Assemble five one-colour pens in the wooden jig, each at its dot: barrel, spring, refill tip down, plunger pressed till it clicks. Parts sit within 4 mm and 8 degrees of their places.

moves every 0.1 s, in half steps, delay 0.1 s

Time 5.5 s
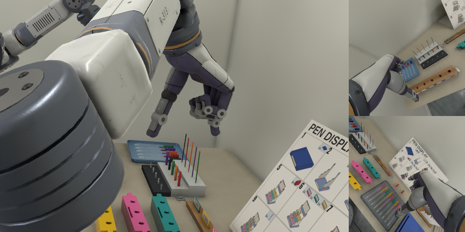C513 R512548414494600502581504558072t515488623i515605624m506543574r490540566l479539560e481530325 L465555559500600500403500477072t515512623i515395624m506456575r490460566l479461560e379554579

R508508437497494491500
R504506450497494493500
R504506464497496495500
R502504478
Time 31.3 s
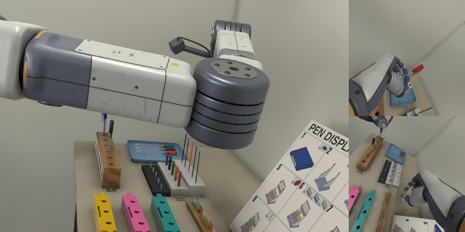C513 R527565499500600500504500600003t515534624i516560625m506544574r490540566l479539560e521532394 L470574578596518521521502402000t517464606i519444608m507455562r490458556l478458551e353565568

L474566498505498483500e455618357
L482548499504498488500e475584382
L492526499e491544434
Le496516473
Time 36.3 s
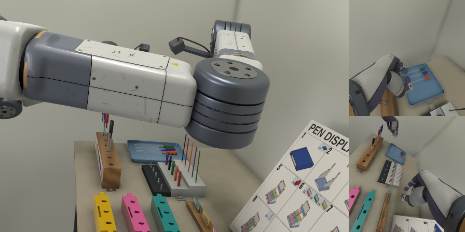C513 R527565499500600500504500600003t515534624i516560625m506544574r490540566l479539560e521532394 L486582588551585513519504402004t518466606i518440608m507456574r490460566l479461560e393580563

L548532526501498541500
L548534526501498541500
L548536526501498541500
L546540526501496541500
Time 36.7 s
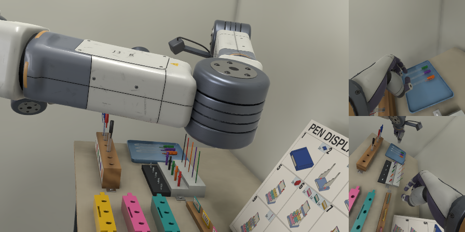C513 R527565499500600500504500600003t515534624i516560625m506544574r490540566l479539560e521532394 L495589593524596514519509402004t518466606i518440608m507456574r490460566l479461560e411575562

L541554523502496539500
L532574515500496535500e570476471
L520580511499496528500
L509564506499496518500
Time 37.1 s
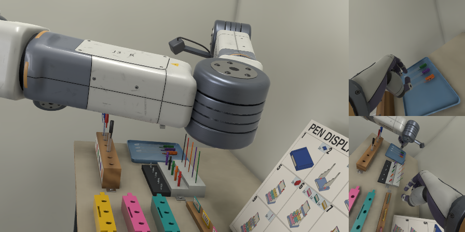C513 R527565499500600500504500600003t515534624i516560625m506544574r490540566l479539560e521532394 L502600598497599514518515403004t518466606i518440608m507456574r490460566l479461560e426569557

L504540503499498508500
L500520500
hold
hold
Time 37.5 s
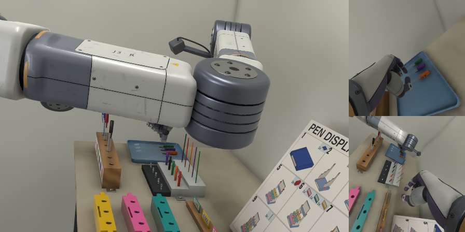C513 R527565499500600500504500600003t515534624i516560625m506544574r490540566l479539560e521532394 L503609599488598513518515403004t518466606i518440608m507456574r490460566l479461560e431568553

hold
hold
Le499496506
Le498486514
Le497478520
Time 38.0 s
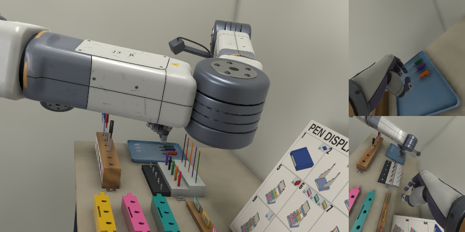C513 R527565499500600500504500600003t515534624i516560625m506544574r490540566l479539560e521532394 L503609599489598513518515403004t518466606i518440608m507456574r490460566l479461560e431568554

Le497474520
hold
hold
hold
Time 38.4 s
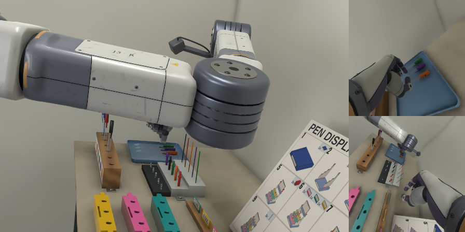C513 R527565499500600500504500600003t515534624i516560625m506544574r490540566l479539560e521532394 L503609599489598514518516403004t518466606i518440608m507456574r490460566l479461560e430564557

L500516498
L500530500
L500544500500502500500
L500544500
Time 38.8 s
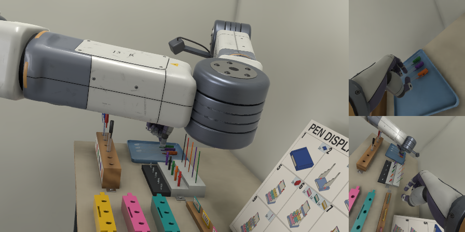C513 R527565499500600500504500600003t515534624i516560625m506544574r490540566l479539560e521532394 L503613599489598513518515403004t518466606i518440608m507456574r490460566l479461560e431565556

L498538498
L501526496
L503516496
L503512494
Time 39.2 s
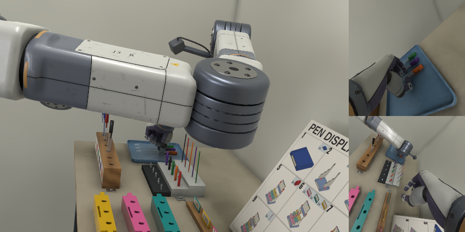C513 R527565499500600500504500600003t515534624i516560625m506544574r490540566l479539560e521532394 L503620598489598514517515403004t518466606i518440608m507456574r490460566l479461560e431568554

hold
hold
hold
Lt500501501
